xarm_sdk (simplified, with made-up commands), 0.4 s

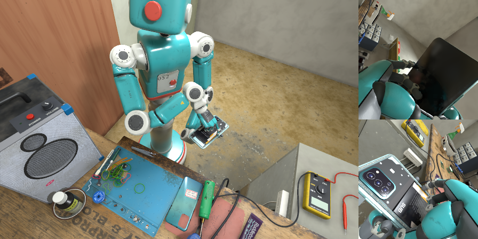R 331 66 90, 5 7 -100, 93 35 7, 40, tips 10 0 81, 10 71 78, 4 30 42, -7 28 37, -15 27 34. L 332 80 86, -3 9 100, -95 -31 0, 50, tips 10 8 79, 15 -77 79, 4 -25 70, -7 -26 70, -18 -56 72. Camera 601 -220 651, -50 29 -81, 41 91 7
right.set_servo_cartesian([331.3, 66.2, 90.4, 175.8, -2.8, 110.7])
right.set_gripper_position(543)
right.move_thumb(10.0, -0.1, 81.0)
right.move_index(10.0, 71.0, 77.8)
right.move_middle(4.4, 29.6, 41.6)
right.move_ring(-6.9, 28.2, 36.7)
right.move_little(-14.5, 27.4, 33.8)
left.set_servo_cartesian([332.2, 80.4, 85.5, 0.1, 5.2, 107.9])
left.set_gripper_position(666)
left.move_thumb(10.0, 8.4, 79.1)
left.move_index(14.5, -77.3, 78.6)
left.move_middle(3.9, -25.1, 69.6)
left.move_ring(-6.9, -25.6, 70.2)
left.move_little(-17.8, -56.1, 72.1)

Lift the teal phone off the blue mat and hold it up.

right.set_servo_cartesian([331.1, 66.2, 90.2, 175.8, -2.8, 110.7])
right.set_gripper_position(345)
right.move_thumb(10.3, 18.3, 79.1)
right.move_index(11.1, 46.8, 77.9)
right.move_middle(4.4, 29.7, 41.7)
right.move_ring(-6.9, 28.4, 36.4)
right.move_little(-14.2, 27.4, 33.9)
left.set_servo_cartesian([332.3, 80.4, 86.1, 0.0, 5.3, 107.9])
left.set_gripper_position(600)
left.move_thumb(10.0, 7.5, 79.3)
left.move_index(13.9, -68.3, 82.4)
left.move_middle(3.9, -25.1, 70.8)
left.move_ring(-6.9, -25.0, 69.6)
left.move_little(-15.8, -57.9, 71.7)
